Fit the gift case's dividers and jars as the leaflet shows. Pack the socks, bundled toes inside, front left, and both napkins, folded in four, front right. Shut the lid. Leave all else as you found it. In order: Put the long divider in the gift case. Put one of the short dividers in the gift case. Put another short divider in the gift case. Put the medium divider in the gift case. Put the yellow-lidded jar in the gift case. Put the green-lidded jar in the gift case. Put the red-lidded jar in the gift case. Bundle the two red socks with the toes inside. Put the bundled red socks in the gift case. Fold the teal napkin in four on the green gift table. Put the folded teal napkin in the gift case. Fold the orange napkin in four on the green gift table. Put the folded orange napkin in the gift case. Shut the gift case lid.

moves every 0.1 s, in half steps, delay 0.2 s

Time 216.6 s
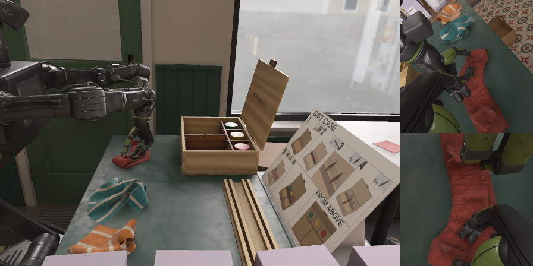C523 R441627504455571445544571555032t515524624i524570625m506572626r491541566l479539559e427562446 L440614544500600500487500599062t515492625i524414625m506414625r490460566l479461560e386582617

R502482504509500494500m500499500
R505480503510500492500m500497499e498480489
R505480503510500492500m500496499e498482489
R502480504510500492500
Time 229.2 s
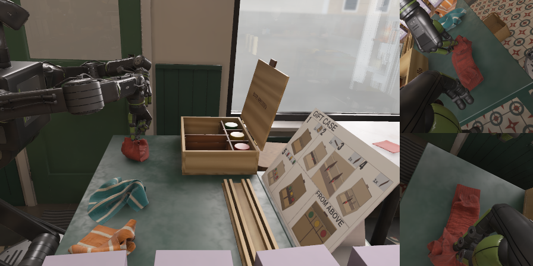C523 R442618519491591459518542589000t514539625i525545624m506547625r490543556l478542551e427556442 L437611578500600500487499599034t515477624i524428626m506428625r490460566l479461560e369578627

R504516519487486501500
R502518518488486500500
R500520514488488500500e497526546
R501520510486488500500e495534544
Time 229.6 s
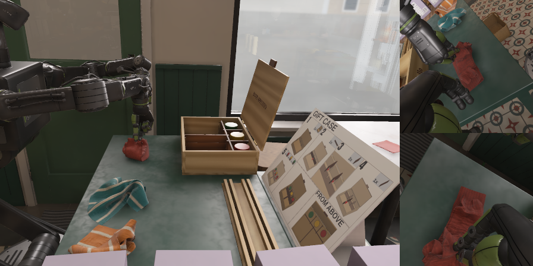C523 R443621524495586449508551586000t514539625i525545624m506547625r490543556l478542551e426559454 L437611578500600500487499599034t515477624i524428626m506428625r490460566l479461560e369578627

R500520507488488500500e495532537
R499516504491490499500e496528528
R497512501493492500500e496520521
R498506499494494501500e496516517
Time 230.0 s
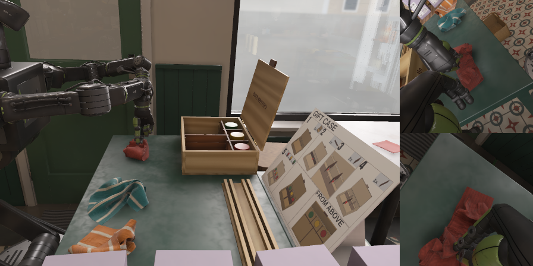C523 R444626527500581441501559581000t514539625i525545624m506547625r490543556l478542551e425565463 L436611578500600500487499599034t515477624i524428626m506428625r490460566l479461560e369579627

R497502498
R498498499
hold
hold
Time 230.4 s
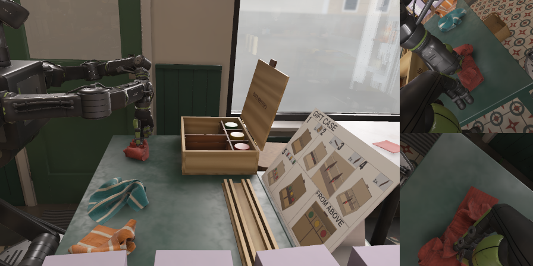C523 R444627527501579438498562579000t514539625i525545624m506547625r490543556l478542551e425568465 L437611578500600500487500599034t515477624i524428626m506428625r490460566l479461560e369578627

Rt504531486
Rt503521491i496497498m500495495r500499502l500499501
Rt501502497i499509501m501510499r500498507l501498506
Rt501488500i500518502m500518501r500498506l500499506
Rt500483501i499519500m500519501l501499506
Rr500500502l500499504
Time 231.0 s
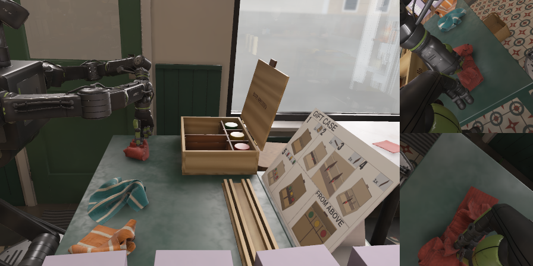C523 R444628527501579439498561579000t515541624i524551625m507551624r490541559l478540553e425568465 L436611578500600500487500599034t515477624i524428626m506428625r490460566l479461560e369578627

Rt500494500i499506499r500500502
Rt500499500i500501500m500501500r500500502
Rm500499500r500500502
Rr500500502l501500500
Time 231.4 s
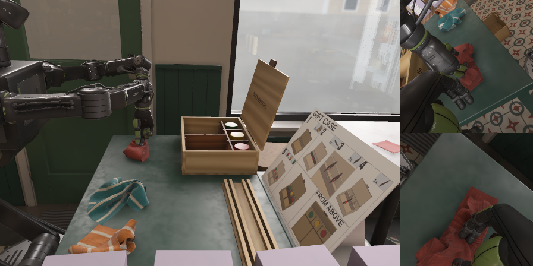C523 R444628527501579439498561579029t515525624i523568625m507569625r490540563l478539559e425568465 L437611578500600500487500599034t515477624i524428626m506428625r490460566l479461560e369578627

R497496498e500510500
R497494498e501514503
R499494497e499508504
R498494499e500502507
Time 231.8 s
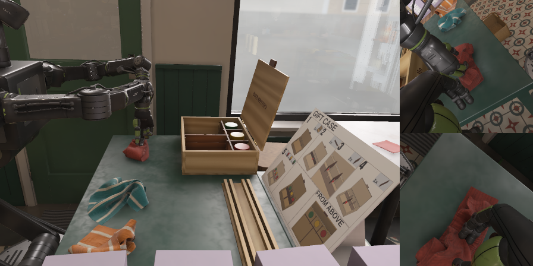C523 R444627527501579439498561579028t515525625i524568625m507568625r490540566l479539560e425569465 L436611578500600500487500599034t515477624i524428626m506428625r490460566l479461560e369578627

R499494502e499500509
R498492503501500498500e499502504
R496490502503502499500
R497484501507502500500
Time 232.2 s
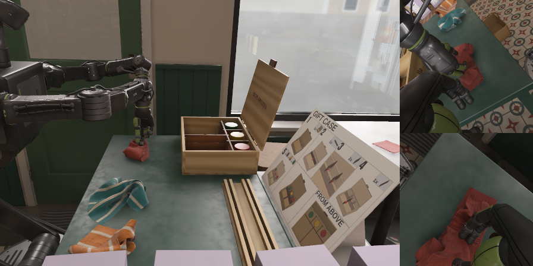C523 R444626527501579439498561579028t515525625i524568625m507568625r490540566l479539560e425570466 L437611578500600500487500599034t515477624i524428626m506428625r490460566l479461560e369578627

R498478503510502499500
R499476504512504500500
R499474504513504499500
R499476502513504499500
